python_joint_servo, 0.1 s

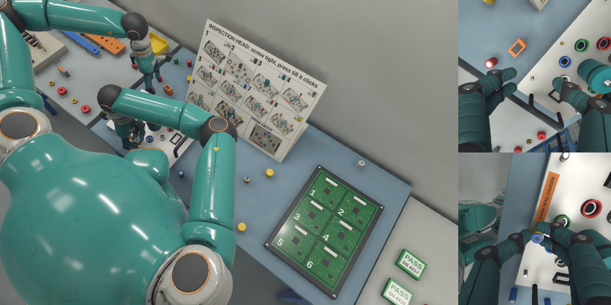R joints 94 -8 -77 83 80 -88 89, 227 220 41, 0 0 -100, 94 34 0, 5, tips 0 -11 145, 12 9 146, -12 13 146. L joints 85 80 -81 114 -84 77 -90, 409 293 101, 0 0 -100, -78 -63 0, 49, tips 0 33 145, 12 -32 147, -12 -32 147. Torso joints 486. Base. Camera 36 -278 897, 36 24 -90, 59 -81 2
right.servo_j([1.638, -0.146, -1.338, 1.447, 1.392, -1.533, 1.553])
right.gripper.move(0.005)
right.move_thumb(0.000, -0.011, 0.145)
right.move_index(0.012, 0.009, 0.146)
right.move_middle(-0.012, 0.013, 0.146)
left.servo_j([1.487, 1.402, -1.410, 1.982, -1.473, 1.352, -1.572])
left.gripper.move(0.049)
left.move_thumb(0.000, 0.033, 0.145)
left.move_index(0.012, -0.032, 0.147)
left.move_middle(-0.012, -0.032, 0.147)
torso.move(0.486)
base.move(0.000, 0.000, 0.000)

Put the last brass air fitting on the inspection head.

right.servo_j([1.610, -0.153, -1.325, 1.439, 1.359, -1.554, 2.047])
right.gripper.move(0.000)
right.move_thumb(0.000, 0.011, 0.133)
right.move_index(0.012, -0.004, 0.139)
right.move_middle(-0.012, -0.006, 0.138)
left.servo_j([1.488, 1.402, -1.409, 1.981, -1.473, 1.353, -1.573])
left.move_middle(-0.012, -0.033, 0.147)
